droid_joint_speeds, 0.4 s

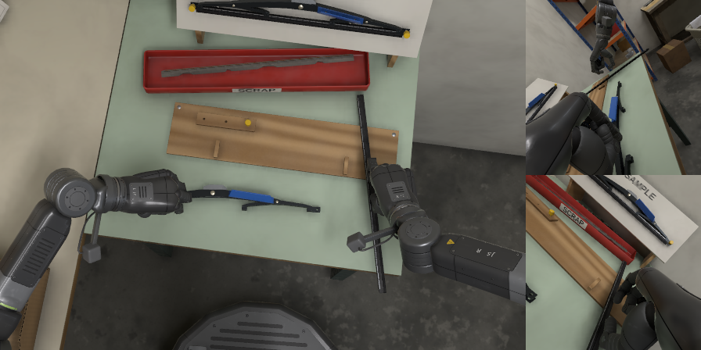R joints 85 53 -125 113 4 -41 101, 464 -198 37, 18 10 -98, 96 21 19, 11, tips 17 28 106, 18 65 108, 7 43 74, -10 40 66, -21 39 60. L joints 18 46 -26 103 93 -65 -59, 389 169 68, 5 -29 -96, -17 94 -29, 0, tips 21 -44 80, 17 -48 125, 6 -43 74, -10 -41 66, -23 -38 60. Torso joints 337. Base. Camera 174 -1 1272, 24 1 -97, 7 -100 0

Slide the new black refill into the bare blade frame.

[0.14, 0.01, -0.16, -0.67, -0.29, 1.87, -0.49, 0.88, 0.000, 0.000, 0.000, 0.000, 0.000, 0.000, 0.000, 0.000, 0.000, 0.000, 0.000, 0.000, 0.000, 0.000, 0.000, 0.00, 0.00, 0.00, 0.00, 0.00, 0.00, 0.00, 1.00, 0.000, 0.000, 0.000, 0.000, 0.000, 0.000, 0.000, 0.000, 0.000, 0.000, 0.000, 0.000, 0.000, 0.000, 0.000, 0.000, 0.000, 0.000, 0.000]
